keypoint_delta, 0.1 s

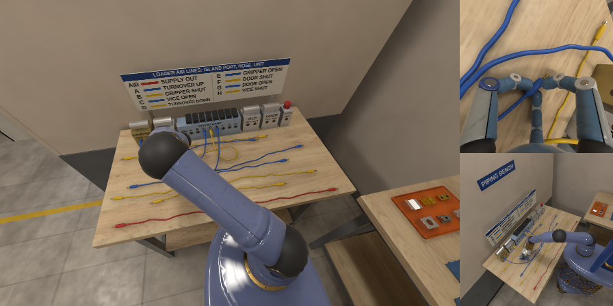R -319 705 468, -53 84 10, -24 -26 93, 16, tips 0 -15 132, 15 9 133, -12 8 133. Base. Head -12 52. Camera 711, 0 79 62, 100 0 0

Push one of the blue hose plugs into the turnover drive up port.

R499503500497495513505503485t500501499i494496497m504497497 B500500500
